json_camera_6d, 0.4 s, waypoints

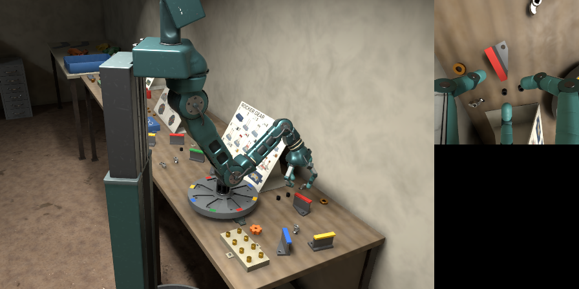R 314 155 1513, 0 92 38, -96 -10 25, 59, tips 0 -47 152, 29 16 140, -29 17 140. Base. Camera 878, 3 -90 -42
{"arm": {"position": [0.314, 0.155, 1.513], "rotation": [-0.266, 0.367, -0.891, -0.964, -0.103, 0.245], "gripper": 0.059, "thumb": [0.000, -0.047, 0.152], "index": [0.029, 0.016, 0.140], "middle": [-0.029, 0.017, 0.140]}, "base": [0.000, 0.000, 0.000]}

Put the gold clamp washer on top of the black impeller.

{"arm": {"position": [0.353, 0.158, 1.522], "rotation": [-0.360, 0.370, -0.856, -0.933, -0.143, 0.331], "gripper": 0.043, "thumb": [0.000, -0.031, 0.142], "index": [0.024, 0.014, 0.135], "middle": [-0.024, 0.014, 0.135]}, "base": [0.000, 0.000, 0.000]}
